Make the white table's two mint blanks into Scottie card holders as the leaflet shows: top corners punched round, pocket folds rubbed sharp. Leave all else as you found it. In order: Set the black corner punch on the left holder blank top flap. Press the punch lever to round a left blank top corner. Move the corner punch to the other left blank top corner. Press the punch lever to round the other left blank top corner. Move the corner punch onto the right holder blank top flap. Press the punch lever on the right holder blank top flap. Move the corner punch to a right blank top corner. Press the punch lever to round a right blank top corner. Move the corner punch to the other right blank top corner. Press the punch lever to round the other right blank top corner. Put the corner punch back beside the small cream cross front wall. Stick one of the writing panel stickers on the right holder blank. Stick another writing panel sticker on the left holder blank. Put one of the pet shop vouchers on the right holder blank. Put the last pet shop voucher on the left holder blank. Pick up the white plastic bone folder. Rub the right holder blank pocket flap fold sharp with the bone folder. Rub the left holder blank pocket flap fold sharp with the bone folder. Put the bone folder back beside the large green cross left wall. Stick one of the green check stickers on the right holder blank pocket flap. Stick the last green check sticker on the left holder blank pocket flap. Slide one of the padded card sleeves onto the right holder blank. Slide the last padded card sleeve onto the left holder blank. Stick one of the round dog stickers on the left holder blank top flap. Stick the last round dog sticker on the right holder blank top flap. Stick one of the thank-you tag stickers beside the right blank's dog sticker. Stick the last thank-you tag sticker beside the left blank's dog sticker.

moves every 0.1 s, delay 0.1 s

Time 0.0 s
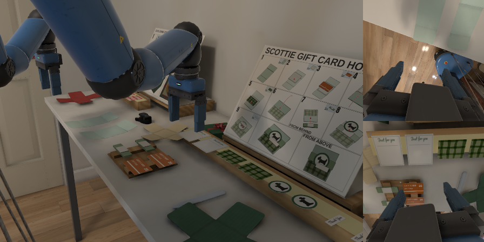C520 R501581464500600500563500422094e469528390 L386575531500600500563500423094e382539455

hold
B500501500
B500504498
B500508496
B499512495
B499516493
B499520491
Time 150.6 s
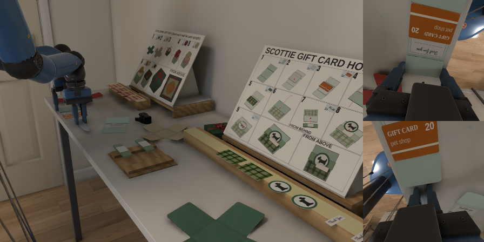C520 R403611550501600497587500549020e393538474 L378611593500600500413500450085e326541534

R493482512506500503500
R489482518503500501500
R487489523501500501500
R486497525
R490507522498500499500
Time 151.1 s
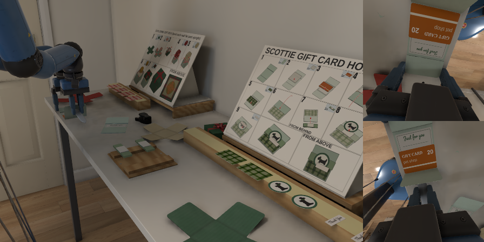C520 R398604557497600505587500549020e392537475 L378611593500600500413500450085e326541534

R497514516497500498500
R510512510497500498500
R520507505497500498500
R521505502498500498500
R516506502499500499500
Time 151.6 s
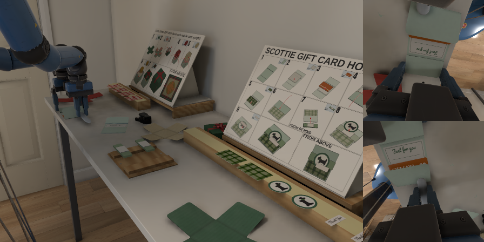C520 R400609565500600499587500549020e393531488 L378611593500600500413500450085e326541534

R509506501
R503504500
R497502497
R494502495
R489502493
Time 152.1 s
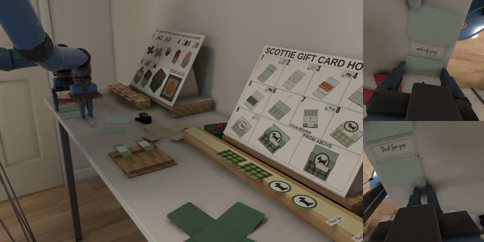C520 R404611565501600499587500549020e395530490 L378611593500600499413499450085e326541534

R485501491
R483502489
R483502489
R484502490
R484501490
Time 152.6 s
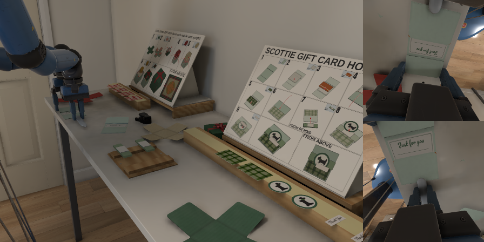C520 R396611561501600499587499549020e392533485 L378611593500600500413499451085e326541534

R483501490
R484501491
R488501492
R492501495
R498501499
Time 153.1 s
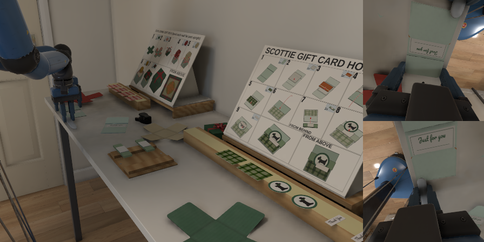C520 R389611557501600499587500549020e389536479 L378611593500600500413500451085e326541534

R505501502
R511501506
R515501508 L500500500500500500500
R517501509
R517501509
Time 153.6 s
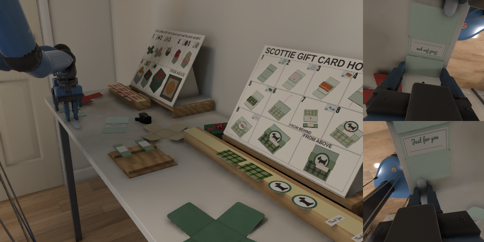C520 R393611559501600498587500550020e390535481 L378611593500600500413500450085e326541534

R517501510
R517501510
R517501509
R517501509
R513501507
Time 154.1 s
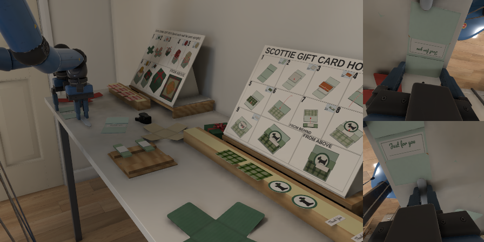C520 R402611564501600498587500550020e393532487 L378611593500600500414500450085e326541534

R510499504 L500500500500501500510
R507491499
R505483495 L500499500
R503486495 L500492500
R501495497 L499486500
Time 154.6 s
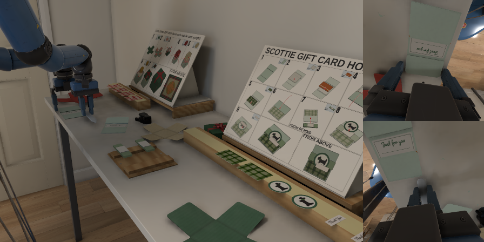C520 R406607564501600498587500549020e395531487 L378610593499600499413499450094e326541534

L499490500
L500497500
hold
hold
R506490493500502500500
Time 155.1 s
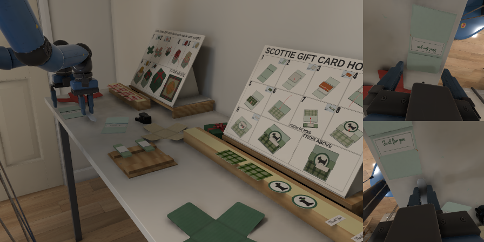C520 R406606563501600498587500549020e395532487 L378607593500600500413500451094e326541533

R513481483500506500500
R523480469500510500500 L500499499
R532482458500514500500
R538489452500516500500
R540497450500517499500
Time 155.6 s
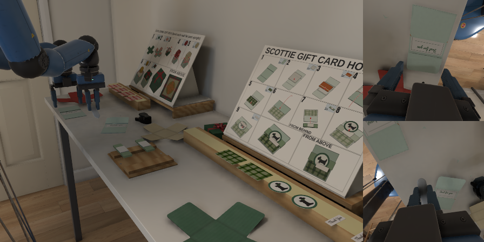C520 R418597549501600499594500533020e397538474 L378607593500600500413500451094e326541533

R540501449500517499500
R540501449500517499500
R540500449500518499500
R541500448501518499500
R541501448501517499500
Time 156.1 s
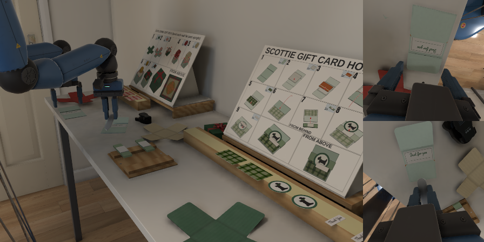C520 R440597521501600500600499501020e397543455 L378607593500600500413500451094e326541533

R540501449500517499500
R540500449500518500500
R541500449500518500500
R541501449500517499500
R541501449500517499500
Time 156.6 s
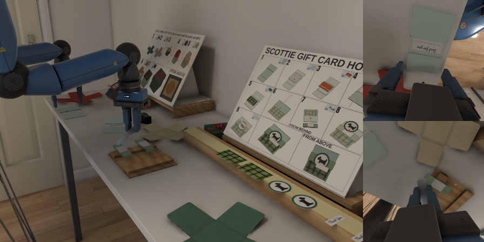C520 R460597495501600502596499472020e395544447 L378607593500600500413500451094e326541533

R540500449500517499500
R540500449500518499500
R541500449500517499500
R541500449500517499500
R541500449500518499500
